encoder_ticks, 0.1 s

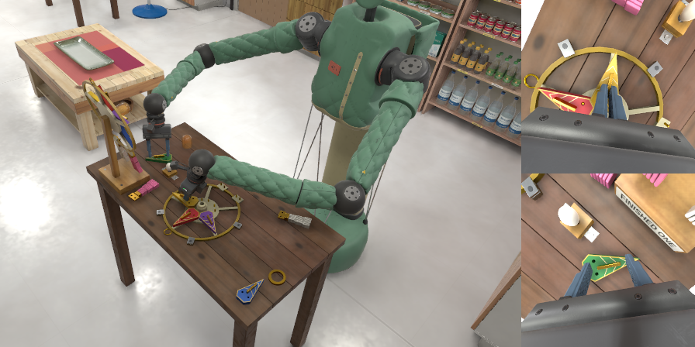R joints 47 55 -51 97 -106 77 -24, 813 -374 35, 18 27 -95, 83 -55 0, 60. L joints 62 17 -67 81 -114 80 -15, 877 -89 46, 10 -30 -95, -94 -33 1, 4. Torso joints 682. Base. Camera 1505 829 1159, -55 -50 -66, -72 69 8
2578,2674,1472,3154,845,2922,1774,60,2752,2245,1289,2970,750,2961,1880,4,682,0,0,2048

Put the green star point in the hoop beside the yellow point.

2577,2671,1468,3150,841,2922,1773,38,2748,2245,1287,2968,747,2955,1878,0,682,0,0,2048
